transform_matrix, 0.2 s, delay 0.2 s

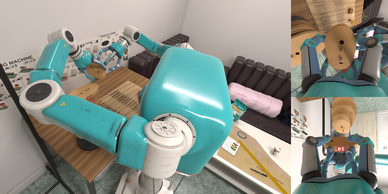R 407 -159 503, 37 72 -59, -43 70 58, 58, tips 0 -36 123, 35 0 123, 0 35 123, -36 0 123. L 433 -102 486, -28 -50 -82, 33 -85 40, 81, tips 0 49 122, 45 0 123, 0 -45 123, -50 0 123. Base. Camera 58 477 917, 13 -75 -65, -95 -28 13
right matrix: -0.826 -0.428 0.367 0.407 -0.042 0.696 0.717 -0.159 -0.562 0.577 -0.593 0.503; gripper: 0.058; thumb: 0.000 -0.036 0.123; index: 0.035 0.000 0.123; middle: 0.000 0.035 0.123; ring: -0.036 0.000 0.123
left matrix: 0.901 0.329 -0.284 0.433 0.155 -0.853 -0.498 -0.102 -0.406 0.404 -0.820 0.486; gripper: 0.081; thumb: 0.000 0.049 0.122; index: 0.045 0.000 0.123; middle: 0.000 -0.045 0.123; ring: -0.050 0.000 0.123
base: 0.000 0.000 0.000

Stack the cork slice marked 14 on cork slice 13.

right matrix: -0.855 -0.413 0.313 0.385 -0.131 0.757 0.641 -0.229 -0.501 0.507 -0.701 0.441; gripper: 0.081; thumb: 0.000 -0.047 0.123; index: 0.048 0.000 0.123; middle: 0.000 0.048 0.123; ring: -0.048 0.000 0.123
left matrix: 0.936 0.189 -0.296 0.437 0.042 -0.897 -0.441 -0.094 -0.349 0.400 -0.847 0.485; gripper: 0.067; thumb: 0.000 0.009 0.110; index: -0.007 0.000 0.098; middle: 0.000 0.007 0.097; ring: 0.006 0.000 0.099
